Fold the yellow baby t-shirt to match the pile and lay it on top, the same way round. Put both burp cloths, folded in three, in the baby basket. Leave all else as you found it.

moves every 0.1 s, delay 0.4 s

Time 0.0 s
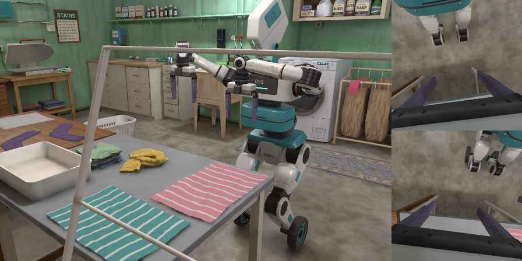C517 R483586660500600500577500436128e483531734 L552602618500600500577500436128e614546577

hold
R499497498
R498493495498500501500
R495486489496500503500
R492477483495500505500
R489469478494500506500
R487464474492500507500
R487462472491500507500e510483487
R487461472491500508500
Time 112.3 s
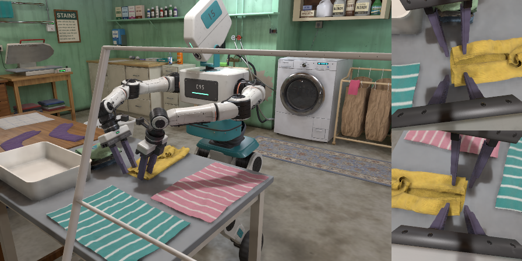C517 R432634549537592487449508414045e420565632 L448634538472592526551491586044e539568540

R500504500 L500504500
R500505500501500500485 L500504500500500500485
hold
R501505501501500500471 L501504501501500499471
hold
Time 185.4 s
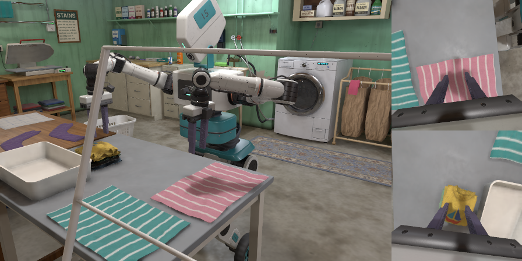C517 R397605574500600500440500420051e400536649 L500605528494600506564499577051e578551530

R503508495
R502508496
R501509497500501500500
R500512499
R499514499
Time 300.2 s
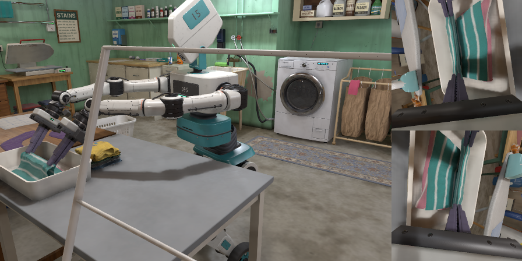C517 R329618556466576445451435441003e396566654 L365617524446574460548566557002e476568546

R509510511507500495500 L509510511507500495500
R508508509506500496500 L508507509505500496500
R505506507504500496500 L506505506503500497500
R503503504503501497500 L503503503502499498500
L501502502
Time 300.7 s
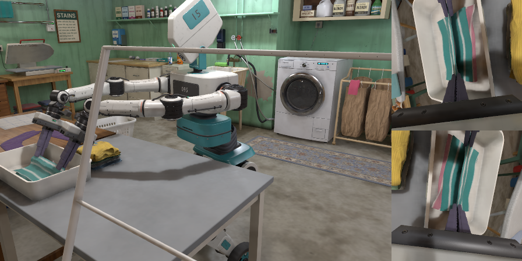C517 R334624562475587456444451433003e398565651 L370624530455584470555553565002e476569547

L501500501500500499500
R500500500
hold
hold
hold
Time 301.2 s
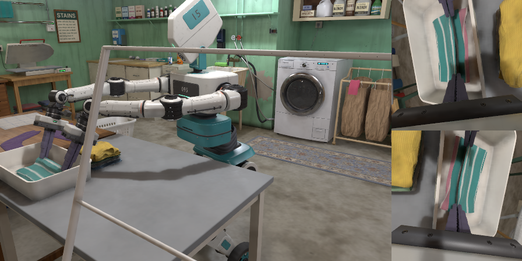C517 R336626565479590462442457431003e399565648 L372626533458587474556547568002e475569548

R501501501 L500502500501500500500
R501503502501499500500 L501504501
R502506503502499499500 L502506502501500499500
R504507504502500498500 L503507503502500498500
R503506503 L503506503
R502504502501500499512 L502504502501500500512
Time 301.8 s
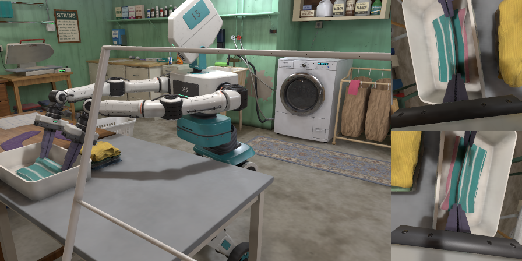C517 R337626565479590462442457431003e398566649 L372626533458587475557547568002e476569547

R501502501
hold
hold
hold
L500500501
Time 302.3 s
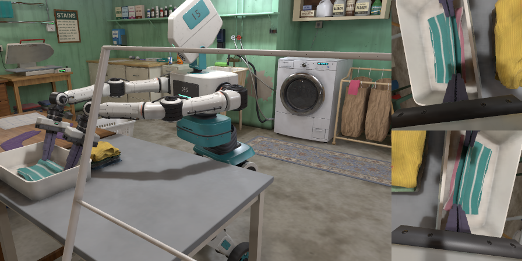C517 R338629567482592464441460429003e398567649 L374629534460588477557544569002e476570547

hold
hold
hold
R500497500 L500497500
R500494501500500500507 L501494500500500500507
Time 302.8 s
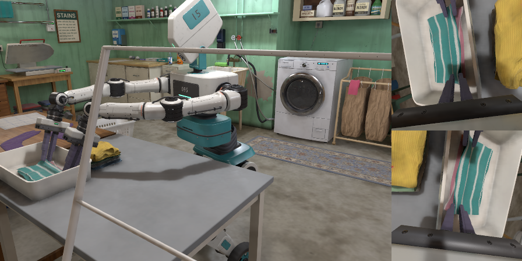C517 R338629567482592464441461429015e399567649 L374629534460589477557544569014e476570547

R501488501 L501488501501500500500
R502483501500500500510 L501483501501501500510
R502479502 L502479501
R500477502 L502477501500500501500
R501476502499500501500 L502476501500500502500
R501475501498500502500 L503475501
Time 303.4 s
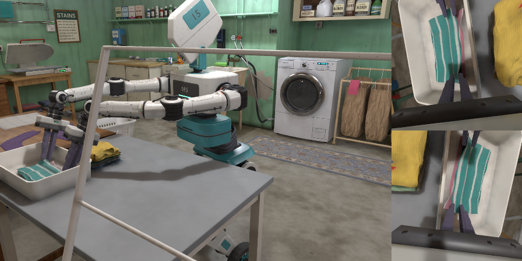C517 R338625567482592464441460429020e398564650 L374625535460589478557544569024e476568546

R500475502499500502500 L503475501500501501500
R501476501499501502500 L503476500500501502500
R501478500499501502500 L503479499
R500481500499500502500 L502481500500501501500
R500487501 L502487500
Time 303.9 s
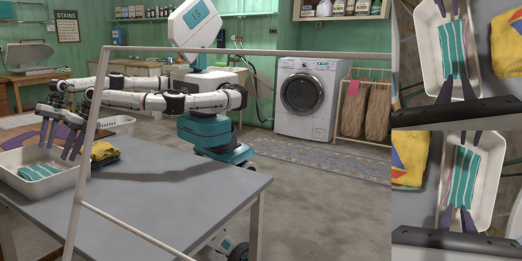C517 R339612568480590463442458430025e397557653 L375612535458588478557545569024e478562543

R500493501499500500500 L501492500
R500497500
hold
hold
hold
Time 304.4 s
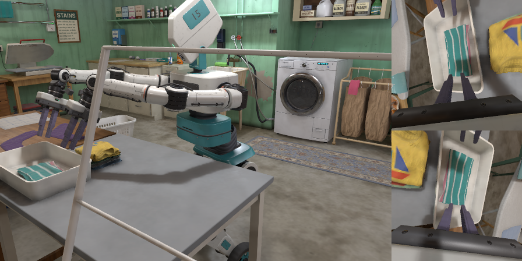C517 R339602568477589461443455431025e397553656 L377602535455587478557546568024e480557542

R501497502500500500504 L502497501500500501504
R503493504500500500517 L505493502500500501517
R506487508e498489512 L511486504
R509482512500499499531 L515482507500500499527
R511479516500499498500 L519479509
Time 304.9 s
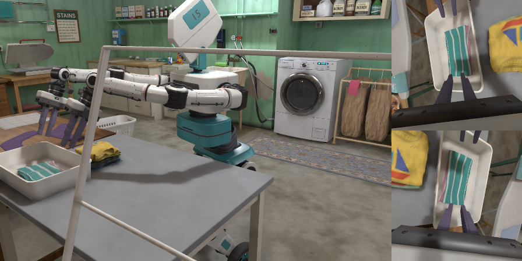C517 R339601569477589461443455431025e397553656 L377601535455587478557546568024e481557541

R513479518499499498516 L522478511501499500515
R515481520500499498500 L525481512
R516484521500499497513 L526484512501500498513
R517487521501499497500 L526487512502500497500
R517489523501499497513 L527489513503500497514
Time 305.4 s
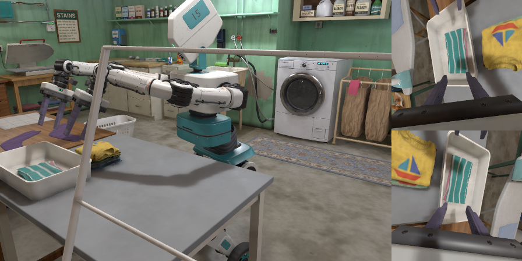C517 R344591576479589460443455431075e395547666 L386591539455586478556547568074e486552535

R518489523501499496500 L529490513503500497500
R519490524502499496514 L530491514503500497513
R521492525502499496500 L531492514503500497500e512500490
R521494526501499496510 L531493514503500497510
R519496524501499496500 L529496513503500497500
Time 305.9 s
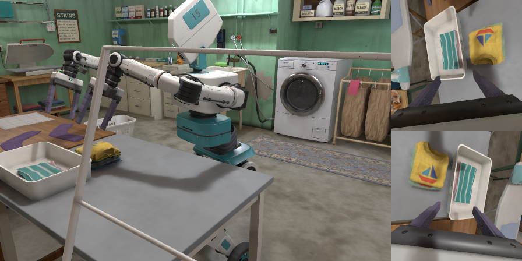C517 R353584588484590461442459430101e395544680 L401584547458589481558542570101e494548529

R517498521501499497503 L526498512502500498503
R512499514501500498500 L518499508502500498500
R507499509501500498500 L511500505
R503500504 L505501503
hold
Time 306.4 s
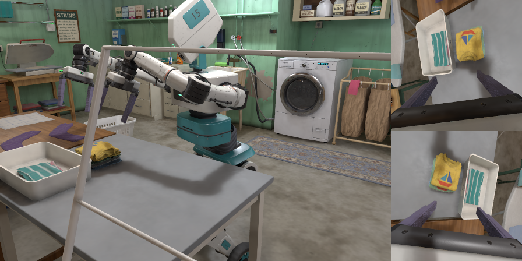C517 R364581602490592462441464428128e395544693 L417581554461591486559537572128e500548524

hold
hold
R503500502 L503500501
R507499506 L508499503501500499500
R512498511501500499500 L516498506
R517498515502500498500 L523497509501500498500
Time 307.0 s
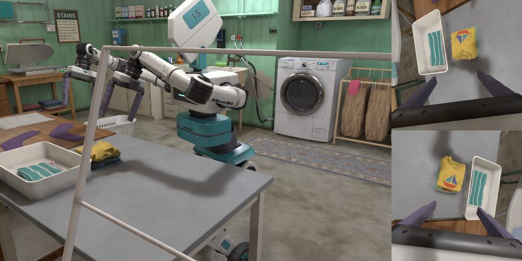C517 R366581604492593463440466428128e396545695 L420581556462592487560535572128e501548524

R522497518502500498500e506497517 L528496510501500497500e515489495
R525497521502500498500 L531497512502500497500e518485495
R527496522502500498500 L533497513502500497500
R526497522502500498500 L533497513502500497500e516489496
R526497522503500498500 L533497513502500497500e519485497
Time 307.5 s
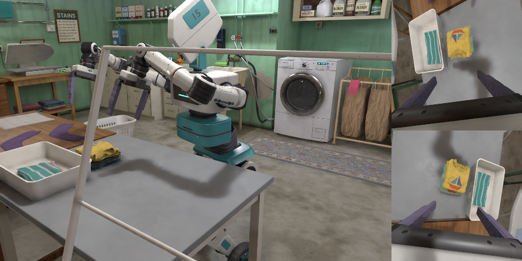C517 R373580611493593465439468427128e397544702 L430580560465593488561532573128e506546522

R526496521503500498500 L532496513502500497500
R523497519502500498500 L529497511502500497500
R519498516502500497500 L525498509502500497500
R514498511 L517498507
R508499507 L510499504
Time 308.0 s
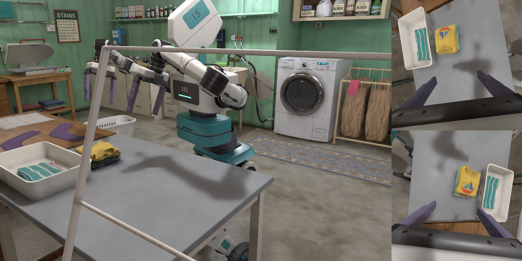C517 R388578623496595469438473426128e401545712 L448578567469595492562527574128e516539520

R503500504 L505500502500500499500
R501500501
hold
hold
hold
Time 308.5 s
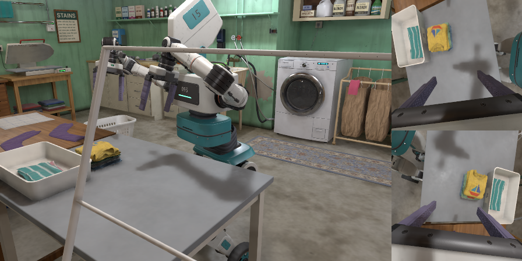C517 R395577629498595470438475426128e402546716 L457577571471596493562524574128e519538519

hold
hold
hold
hold
hold
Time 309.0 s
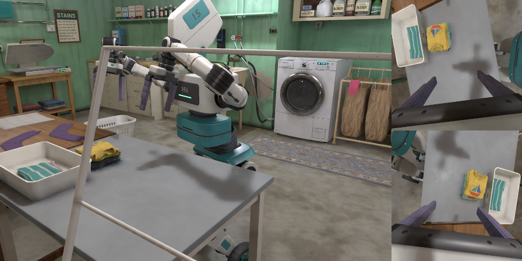C517 R395577629498596470438476426128e402546716 L457577571472596493562524574128e518538519

hold
hold
hold
hold
hold
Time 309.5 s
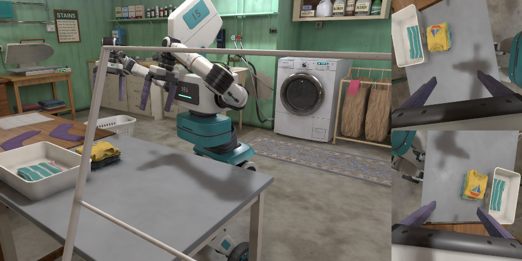C517 R395577629498596470438476426128e402546716 L457577571472596493562524574128e518538519

done
